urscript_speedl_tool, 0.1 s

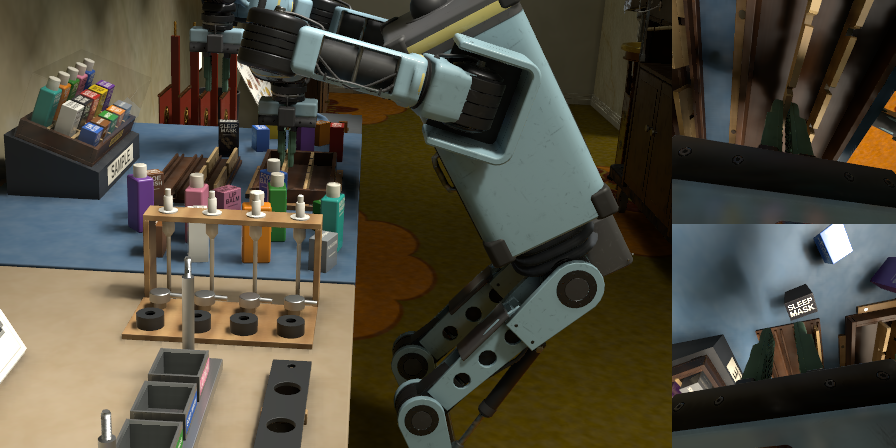R -240 371 2053, -1 100 1, 100 1 -2, 24. L -77 473 1834, -1 100 2, 100 1 -3, 5. Base. Camera 525, 1 31 95, 100 -4 0

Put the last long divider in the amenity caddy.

speedl(in_tool([0.000, 0.000, 0.000, 0.00, 0.00, 0.00]), a=5) # right
rq_move(199) # right
speedl(in_tool([0.008, -0.007, 0.028, -0.01, -0.02, 0.01]), a=5) # left
rq_move(255) # left
set_base([0.000, 0.000, 0.00])
